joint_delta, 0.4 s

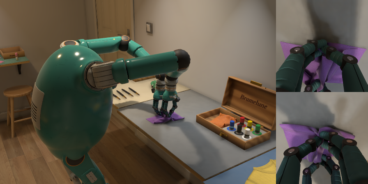R joints 106 46 -107 95 102 -59 -116, 465 -107 47, -6 2 -100, -100 -2 6, 0, tips 0 -9 145, 12 4 146, -12 3 147. L joints 106 24 -107 78 -76 60 71, 468 -16 18, -4 1 -100, 100 0 -4, 0, tips 0 5 145, 12 1 145, -12 -5 147. Torso joints 461. Base. Camera -423 -1338 796, 46 81 -37, 87 -50 -2

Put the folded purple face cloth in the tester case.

R500500500500500500500501t500524487i500483490m500479488 L515511508514509513502500t500476484i500516491m500521488 B500500500
